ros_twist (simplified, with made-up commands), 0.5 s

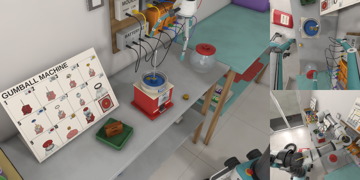R 482 -403 314, 4 -22 -98, -9 -97 21, 175, tips 0 -95 200, 83 48 199, -83 48 199. Base. Camera 913 324 802, -25 -69 -68, -94 33 0

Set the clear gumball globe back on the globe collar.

twist: {linear: {x: -0.123, y: -0.063, z: -0.053}, angular: {x: 0.07, y: -0.06, z: -0.70}}
gripper: {position: 0.175}
thumb: {thumb_x: 0.000, thumb_y: 0.000, thumb_z: 0.000}
index: {index_x: 0.000, index_y: 0.000, index_z: 0.000}
middle: {middle_x: 0.000, middle_y: 0.000, middle_z: 0.000}
cmd_vel: {linear: {x: 0.000, y: 0.000}, angular: {z: 0.000}}
